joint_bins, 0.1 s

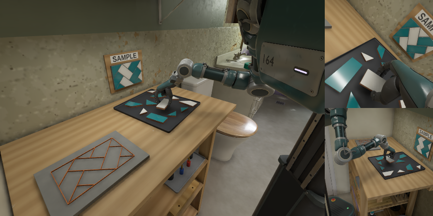R joints -35 27 38 120 34 -64 12, 307 -457 56, 0 0 -100, 91 -42 0, 45, tips 15 17 124, 23 76 126, 6 76 125, -10 40 60, -21 40 54. Torso joints 812. Base. Camera 294 263 424, 3 -87 -49, -100 -2 -1

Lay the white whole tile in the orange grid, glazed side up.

129 133 123 131 132 127 123 79 128 128 128 128 128 128 128 128 128 128 129 127 128 129 126 128 128 128 128
